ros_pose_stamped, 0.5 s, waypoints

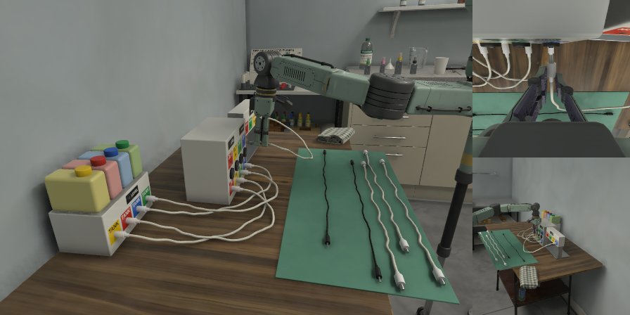R 818 -195 886, 9 -4 -100, -34 -94 0, 14. Base. Camera 988 793 1229, -8 -92 -37, -99 10 -4
pose: {position: {x: 0.8182, y: -0.1952, z: 0.8863}, orientation: {x: 0.984, y: -0.173, z: 0.046, w: 0.011}}
gripper: {position: 0.0142}
base: {forward: 0.0000, left: 0.0000, turn_left: 0.000}

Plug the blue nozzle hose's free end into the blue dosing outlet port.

pose: {position: {x: 0.8220, y: -0.1964, z: 0.8857}, orientation: {x: 0.984, y: -0.172, z: 0.049, w: 0.010}}
gripper: {position: 0.0000}
base: {forward: 0.0001, left: 0.0001, turn_left: 0.000}
